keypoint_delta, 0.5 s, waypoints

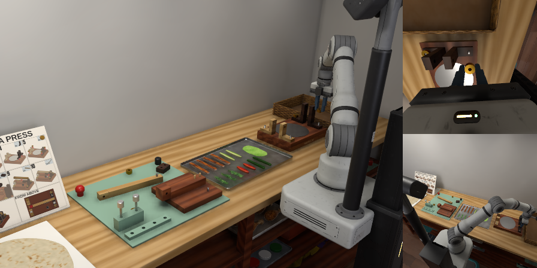R 607 735 2067, -1 100 -1, 73 0 -68, 24. Base. Camera 890, 2 40 92, 100 -4 0

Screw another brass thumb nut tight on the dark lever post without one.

R510550511515501480487501524 B500500500
